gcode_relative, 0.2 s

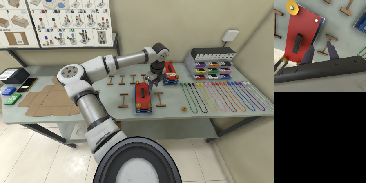R 680 -99 102, 0 0 -100, 64 -77 0, 40. Base. Head 0 50. Camera 247 0 567, 64 0 -77, 0 -100 0

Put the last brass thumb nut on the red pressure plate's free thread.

G91 G1 X-21.8 Y-39.5 Z-9.3 A0.2 B-0.1 C12.8 S40.2
